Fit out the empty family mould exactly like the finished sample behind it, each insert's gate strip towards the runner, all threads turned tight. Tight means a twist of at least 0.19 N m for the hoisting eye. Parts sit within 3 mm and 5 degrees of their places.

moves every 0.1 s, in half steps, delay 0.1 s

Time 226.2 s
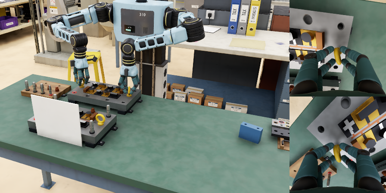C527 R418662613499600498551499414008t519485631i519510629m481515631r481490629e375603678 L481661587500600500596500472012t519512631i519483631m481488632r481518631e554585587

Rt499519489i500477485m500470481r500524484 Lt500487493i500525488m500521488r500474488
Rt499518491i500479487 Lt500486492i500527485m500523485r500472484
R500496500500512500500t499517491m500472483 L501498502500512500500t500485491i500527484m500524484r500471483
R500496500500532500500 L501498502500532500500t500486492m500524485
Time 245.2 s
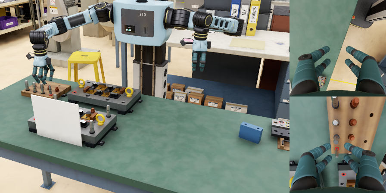C527 R372656606500600500538499592031t518476631i519523631m481524631r481477631e375606682 L564628583499600499510501600038t519527631i519473631m481473631r481528631e614593637

L518500500
hold
hold
hold
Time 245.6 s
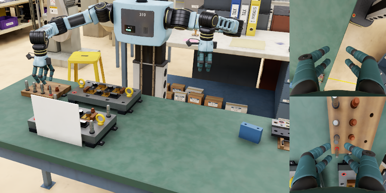C527 R371656606500600500538499592031t518476631i519523631m481524631r481477631e375606682 L569628582500600500507500600038t519527631i519473631m481473631r481528631e615594640

R498510501
R497524500497498500500
R497538500
R497546500
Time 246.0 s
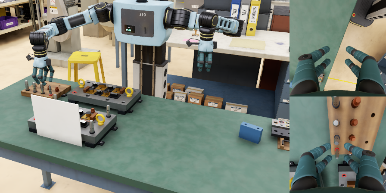C527 R371658605500600500538500593031t518476631i519523631m481524631r481477631e375606682 L569628582500600500507500600038t519527631i519473631m481473631r481528631e615594640

R498542501
R500534500
hold
R501510502
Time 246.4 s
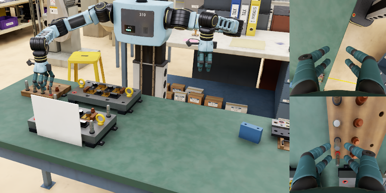C527 R371665605500600500538500593031t518476631i519523631m481524631r481477631e375608682 L569628582500600500507500600038t519527631i519473631m481473631r481528631e615594640

R500502503500498500500
R500500503
hold
hold
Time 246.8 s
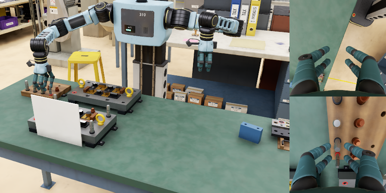C527 R371666605500600500537500593031t518476631i519523631m481524631r481477631e376608682 L569628582500600500507500600038t519527631i519473631m481473631r481528631e615594640

Rt500511500i500489500m500487500r500512500
hold
Rt500511500i500489500r500511500
Rt500503499i500494499m500494498r500506498
Rt500506497i500489495m500490495r500511495
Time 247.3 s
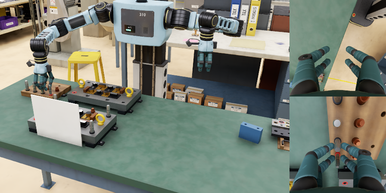C527 R371666605500600500537500593013t518485631i519515631m481513632r481487631e376608682 L569628582500600500507500600038t519527631i519473631m481473631r481528631e615594640

Rt500511494i500482491m500484491r500517491
Rt500512494i500481490m500484491
R501494502t500513495i500480491r500513494
R501482502m500487494
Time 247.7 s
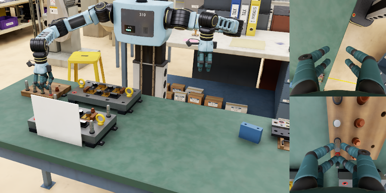C527 R371666605501600500537500593010t518486630i519513630m481506628r481494628e376608682 L569628582501600500507500600038t519527631i519473631m481473631r481528631e615594640

R501464502i500481491
R504434502500498500500
R510400502500490500500
R531376503500482500500
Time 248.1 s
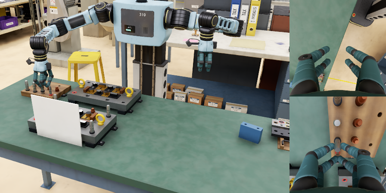C527 R371661605501600500537500593010t518486630i519513631m481506628r481495628e375607682 L569628582501600500507500600038t519527631i519473631m481473631r481528631e615594640

R561372504500474500500
R598392505500468500500
R626424505500462500500
R646456504501458502500e509488467
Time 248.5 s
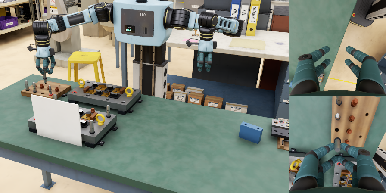C527 R379643605500600499525501597010t518487630i519513631m481506628r481495628e374602681 L569628582501600500507500600038t519527631i519473631m481473631r481528631e615594640

R656478506503454500500e512488459
R658492507502452499500e518488449
R661496507502450499500e521490444
R660498505500450497500e526490437
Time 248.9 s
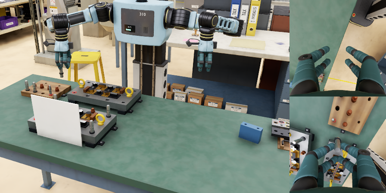C527 R402637606499600500502500600010t518487630i519513631m481506628r481495628e376600675 L569628582501600500507500600038t519527631i519473631m481473631r481528631e615594640

R660498508502448499500e534480425
R658500507502448499500e542484422
R658500507502448499500e552486415
R658500507500448497500e561478413
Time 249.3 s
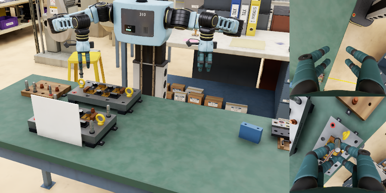C527 R427637606499600500474500597010t518487630i519513631m481506628r481495628e380598664 L569628582501600500507500600038t519527631i519473631m481473631r481528631e615594640

R660498508499448498500e574480410
R660498508499450498500e585484412
R660498508499452498500e596490413 Le499504498
R661504507500454497500
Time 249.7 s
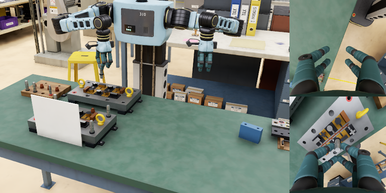C527 R452637606499600500448500586010t518487630i519513631m481506628r481495628e391595650 L569628582501600500507500600038t519527631i519473631m481473631r481528631e615594640

R661510507500456497500
R651530507499460498500
R631558508499466498500
R597574508499472498500
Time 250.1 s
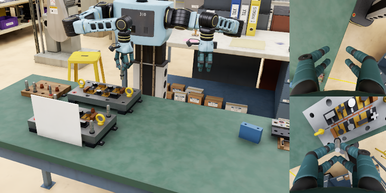C527 R477639607499600501429499571010t518487630i519513631m481506628r481495628e409595638 L569628582501600500507500600038t519527631i519473631m481473631r481528631e615594640

R559574506499480498500
R529558504
R511534504497494497500
hold
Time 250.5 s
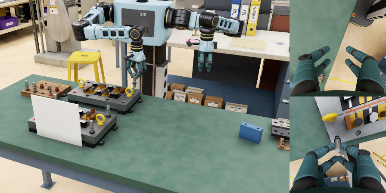C527 R490650607499600501421499561010t518487630i519513631m481506628r481495628e419599634 L569628582500600500507500600038t519527631i519473631m481473631r481528631e615594640

hold
hold
hold
hold
hold
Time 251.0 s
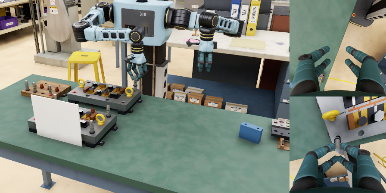C527 R490652607500600500420500560010t518487630i519513631m481506628r481495628e419600635 L569628582500600500507500600038t519527631i519473631m481473631r481528631e615594640

R497500503
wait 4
R497502503501500502500
R497506503503500503500
R497508503
R497508503
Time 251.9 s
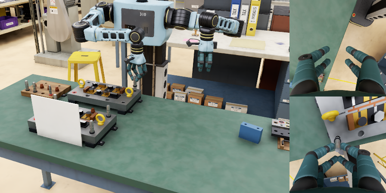C527 R490653607499600501420499560010t518487630i519513631m481506628r481495628e419600635 L569628582500600500507500600038t519527631i519473631m481473631r481528631e615594640

R498508504
R498508504
R498508504
R498508501i500480490
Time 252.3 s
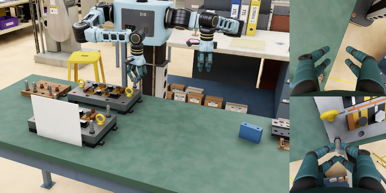C527 R490654607499600502420498560010t518487630i519513631m481506628r481495628e419601635 L569628582500600500507500600038t519527631i519473631m481473631r481528631e615594640

R498510501
R500510503
R500510503
R498510504
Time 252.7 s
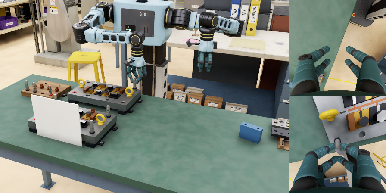C527 R490656607499600502420498560010t518487630i519513631m481506628r481495628e419602635 L569628582500600500507500600038t519527631i519473631m481473631r481528631e615594640

R498510504
R498510504
R500510503
R498510501
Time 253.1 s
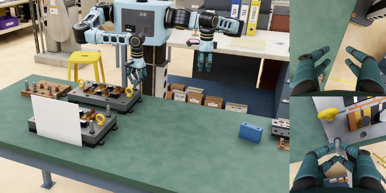C527 R490658607499600501420498560010t518487630i519513631m481506628r481495628e419602635 L569628582500600500507500600038t519527631i519473631m481473631r481528631e615594640

hold
hold
hold
Rt500506498i500489496m500493497r500506497
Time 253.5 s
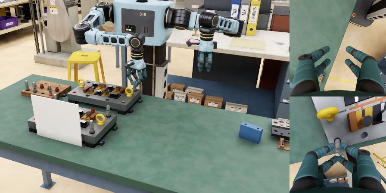C527 R490659607499600501420498560011t518486630i519513631m481506628r481494628e419603635 L569628582500600500507500600038t519527631i519473631m481473631r481528631e615594640

Rt500501500i500501500m500499500r500499500
R498498504t500498500i500502500m500502500r500498500
R498492504t500496500i500504500m500504500r500496500
R498474504t500491500i500508500m500512501r500488501
R495452504t500490500i500509500m500513502r500487502
R480426504500504500500t500495500i500506500m500512502r500488502
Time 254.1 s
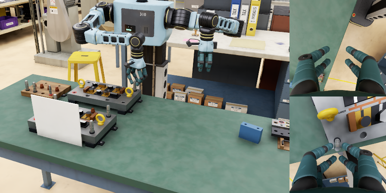C527 R490657607499600501420498560023t518480631i519519631m481513629r481487629e419602635 L569628582500600500507500600038t519527631i519473631m481473631r481528631e615594640

R456410503500510500500m500508501
R413426504500518500500r500496501
R374456505500524500500
R346482505500528500500r500498500
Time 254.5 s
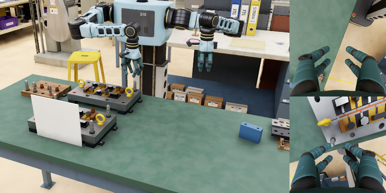C527 R482645607499600501424499565030t518476630i519523631m481522631r481478631e414597636 L570628582500600500507500600038t519527631i519473631m481473631r481528631e615594640

R335494507500532500500
R330500508501534502500
R331500509501538502500
R333500508501538502500
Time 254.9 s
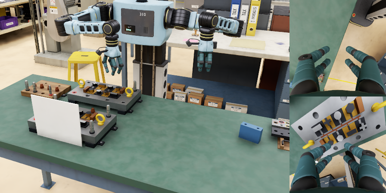C527 R456644608500600500436500577030t518477630i519523631m481523631r481477631e394596648 L569628582500600500507500600038t519527631i519473631m481473631r481528631e615594640

R333500508501540502500
R333500508501540502500
R332500507500542503500
R333500508500542503500
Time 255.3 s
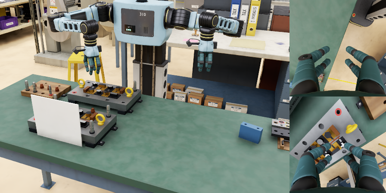C527 R430644609501600501454499589030t518477630i519523631m481523631r481476631e380596664 L569628582500600500507500600038t519527631i519473631m481473631r481528631e615594640

R333500508498542501500
R333500508500542500500
R333500508498540501500
R332500507500540503500
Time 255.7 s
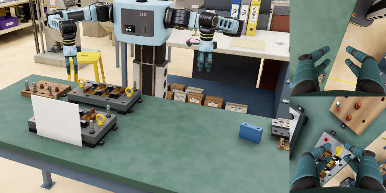C527 R404644610501600500476500597030t518477630i519523631m481523631r481476631e374594678 L569628582500600500507500600038t519527631i519473631m481473631r481528631e615594640

R332500507500538503500
R330500508500536503500
R336504508500532503500
R359532508500528503500
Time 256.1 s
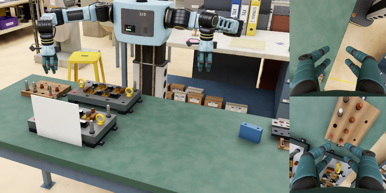C527 R377644610501600500497500600030t518477630i519523631m481523631r481476631e372593686 L569628582500600500507500600038t519527631i519473631m481473631r481528631e615594640

R391560507500524503500
R431574505500518503500
R466568502498514501500
R487548503
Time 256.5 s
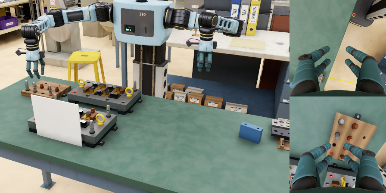C527 R360652611501600501509499600030t518477630i519523631m481523631r481476631e372595687 L569628582500600500507500600038t519527631i519473631m481473631r481528631e615594640

hold
hold
hold
hold
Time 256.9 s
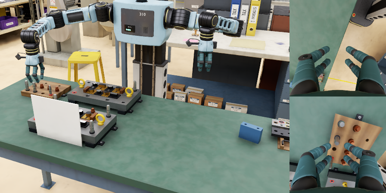C527 R359657611501600500512500599030t518477630i519523631m481523631r481476631e372597687 L569628582500600500507500600038t519527631i519473631m481473631r481528631e615594640

hold
hold
R503498500
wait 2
R503510500498500501500
R502524499
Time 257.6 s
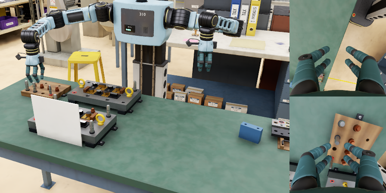C527 R360657611501600500512500599030t518477630i519523631m481523631r481476631e372597687 L569628582500600500507500600038t519527631i519473631m481473631r481528631e615594640

R502538499
R502544499
R501540502
R501530502
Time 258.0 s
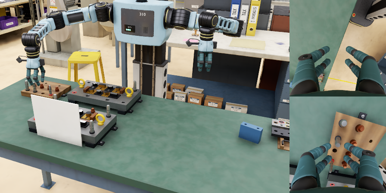C527 R360662611500600500512500599030t518477630i519523631m481523631r481476631e372598686 L569628582500600500507500600038t519527631i519473631m481473631r481528631e615594640

R501518502
hold
hold
hold
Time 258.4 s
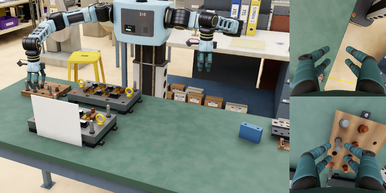C527 R360666610500600500512500599030t518477630i519523631m481523631r481476631e372599686 L569628582500600500507500600038t519527631i519473631m481473631r481528631e615594640

hold
Rt500511500i500489500m500489500r500511500
hold
Rt500511500i500489500m500489500r500512500
Rt500502499i500495498m500496498r500505498
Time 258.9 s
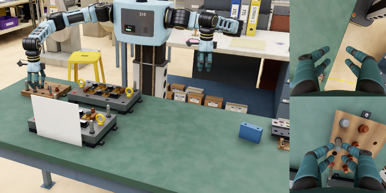C527 R360666610500600499512501599014t518486631i519516631m481515631r481485631e372599686 L569628582500600500507500600038t519527631i519473631m481473631r481528631e615594640

Rt500505498i500489495m500491496r500509496
Rt500509495i500481491m500485492r500515492
R500498503t500511495i500481491m500485493r500515493
R500494503t500513494i500481491m500488494r500512494
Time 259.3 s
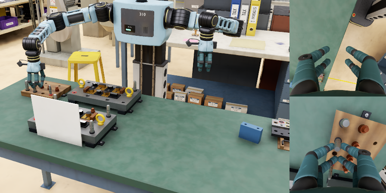C527 R360666610500600500512500599010t518486630i519513630m481506627r481494627e372599686 L569628582501600500507500600038t519527631i519473631m481473631r481528631e615594640

R500482503t500513495m500489495
R501462502t500512495
R510432500501496502500
R523398497501490502500
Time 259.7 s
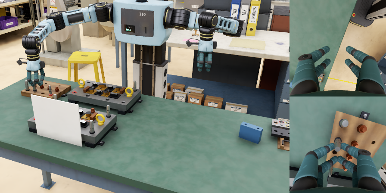C527 R360663610500600499512501599010t518487630i519513630m481506627r481494627e372599686 L569628582501600500507500600038t519527631i519473631m481473631r481528631e615594640

R551384486500482500500e498464494
R589394476500476500500
R624422468500470500500
R649454460503464500500
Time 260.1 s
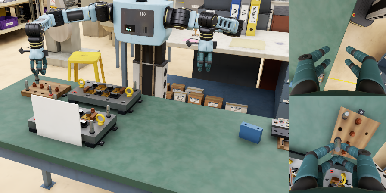C527 R369646608500600499502501600010t518487630i519513630m481505627r481494627e372594686 L569628583501600500507500600038t519527631i519473631m481473631r481528631e615594640

R661478456502462499500
R664492453502458499500
R665498455502458499500
R663498456500456500500
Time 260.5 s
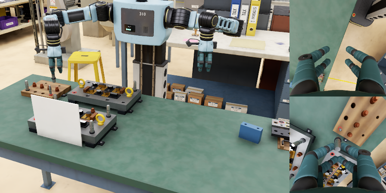C527 R393642600499600500481500598010t518487630i519513630m481505627r481494627e374594676 L569628582501600500507500600038t519527631i519473631m481473631r481528631e615594640

R663498456499456498500e550502407
R662498457499454498500
R662500457499454498500
R662500457500454500500
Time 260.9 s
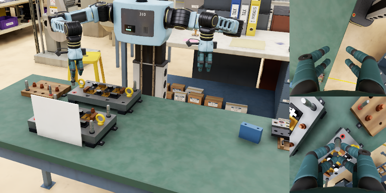C527 R419642593499600500458500591010t518487630i519513630m481505627r481494627e382595662 L569628582501600500507500600038t519527631i519473631m481473631r481528631e615594640

R663500456499456498500
R663498456499458498500
R663498456499460498500
R663500456499462498500
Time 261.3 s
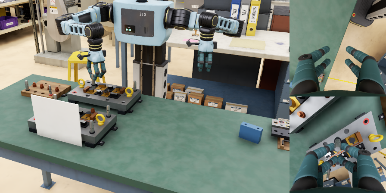C527 R445643585499600501437499578010t518487630i519513630m481505627r481494627e395595646 L569628582501600500507500600038t519527631i519473631m481473631r481528631e615595640

R657514458499466498500
R647534462499470498500
R618548470497476500500
R577556480497482500500
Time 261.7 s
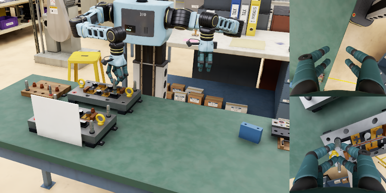C527 R470646578499600501424499565010t518487630i519513630m481505627r481494627e416594635 L569628582501600500507500600038t519527631i519473631m481473631r481528631e615594640

R539548491
R513530497
hold
hold
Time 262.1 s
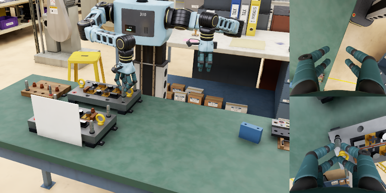C527 R478653576499600501420499560010t518487630i519513630m481505627r481494627e426597632 L569628582500600500507500600038t519527631i519473631m481473631r481528631e615594640

hold
hold
hold
hold
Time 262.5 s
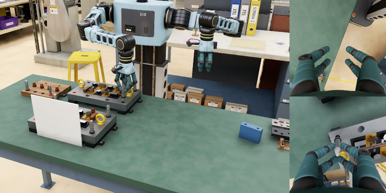C527 R478653575499600500420499560010t518487630i519513630m481505627r481494627e426597632 L569628582500600500507500600038t519527631i519473631m481473631r481528631e615594640

hold
R497498505
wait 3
R498498501
R497502500497500500500
R499504498
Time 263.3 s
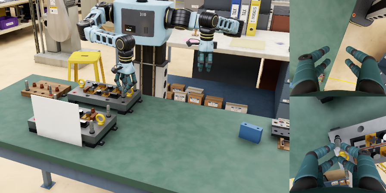C527 R477653576499600500420499560010t518487630i519513630m481505627r481494627e426597632 L569628582500600500507500600038t519527631i519473631m481473631r481528631e615594640

R497506500
R497506500
R498506501498500501500
R500506503
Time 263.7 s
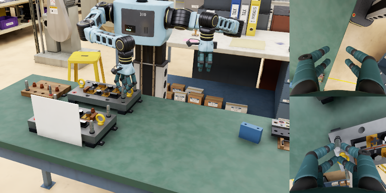C527 R477654575500600499420500560010t518487630i519513630m481505627r481494627e425598632 L569628582500600500507500600038t519527631i519473631m481473631r481528631e615594640

R498506504
R498508504
R497510503
R498510501
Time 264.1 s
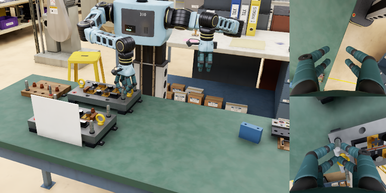C527 R477656575499600499420500560010t518487630i519513630m481505627r481494627e426598633 L569628582500600500507500600038t519527631i519473631m481473631r481528631e615594640

R500510503
R500510503
R500510503
R498510504
